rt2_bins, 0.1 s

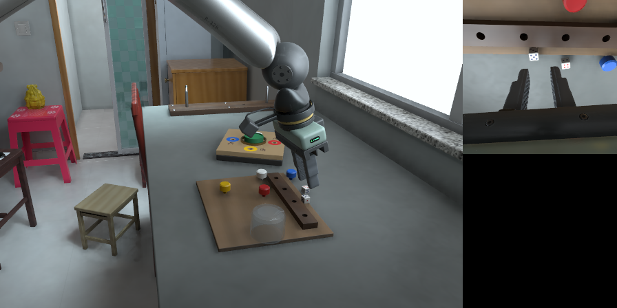R 676 -172 58, 29 -7 -95, 23 97 0, 25. Base. Camera 187 -629 383, 52 76 -39, 83 -56 1

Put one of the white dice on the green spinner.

0 128 127 125 128 128 128 196 128 128 128
